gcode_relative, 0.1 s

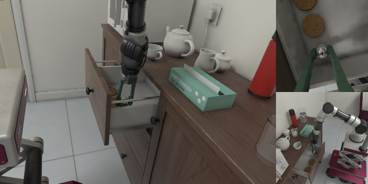R 500 239 656, 1 21 -98, 100 -9 -1, 35. Camera 242 -422 1117, 37 78 -50, 92 -37 12

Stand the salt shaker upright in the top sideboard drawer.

G91 G1 X0.2 Y0.4 Z-5.4 A0.0 B0.0 C0.0 S0.0
